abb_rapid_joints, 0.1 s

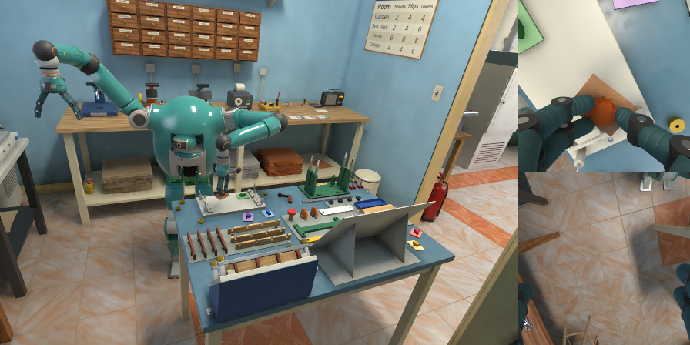R joints 29 144 -8 78 -38 101 85, 373 -481 407, 0 0 -100, 0 100 0, 126, tips 0 -75 146, 12 74 147, -12 74 147. L joints 114 67 -88 112 -81 78 50, 462 162 103, 0 0 -100, 95 -32 0, 18, tips 0 19 145, 12 -17 146, -12 -16 147. Torso joints 418. Base. Camera 1636 63 805, -87 19 -45, 17 98 9
T_ROB_R: MoveAbsJ [29.2,144.2,-7.8,78.1,-38.1,100.7,84.8], vmax, fine, tool0;
T_ROB_R: g_MoveTo 126.1;
T_ROB_R: Set_thumb [0.0,-74.9,145.6];
T_ROB_R: Set_index [11.5,73.6,146.7];
T_ROB_R: Set_middle [-11.5,73.6,146.7];
T_ROB_L: MoveAbsJ [113.9,66.8,-88.1,112.3,-80.8,78.4,49.9], vmax, fine, tool0;
T_ROB_L: g_MoveTo 17.9;
T_ROB_L: Set_thumb [0.0,18.6,145.3];
T_ROB_L: Set_index [11.5,-16.6,146.2];
T_ROB_L: Set_middle [-11.5,-16.3,146.8];
Set_torso [418.2];
Set_base [0.0,0.0,0.0];

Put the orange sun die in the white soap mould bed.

T_ROB_R: MoveAbsJ [29.0,144.2,-7.8,78.1,-38.1,100.6,84.8], vmax, fine, tool0;
T_ROB_L: MoveAbsJ [113.0,65.9,-87.4,119.7,-82.6,77.7,40.9], vmax, fine, tool0;
T_ROB_L: g_MoveTo 2.9;
T_ROB_L: Set_thumb [0.0,7.2,141.3];
T_ROB_L: Set_index [11.5,-8.1,143.2];
T_ROB_L: Set_middle [-11.5,-6.8,142.8];
Set_base [0.1,0.2,0.0];
